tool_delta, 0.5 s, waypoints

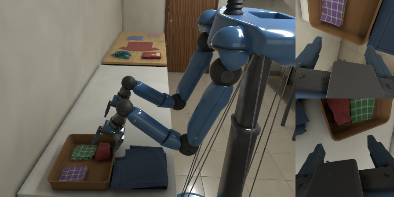R -168 720 1175, -36 93 1, -93 -36 2, 92. L -186 719 924, -44 90 1, 90 44 -2, 94. Base. Camera 950, 1 45 89, 100 -2 0

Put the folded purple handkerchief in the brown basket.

R484439443489499500500 L478554438502500500499 B500500500
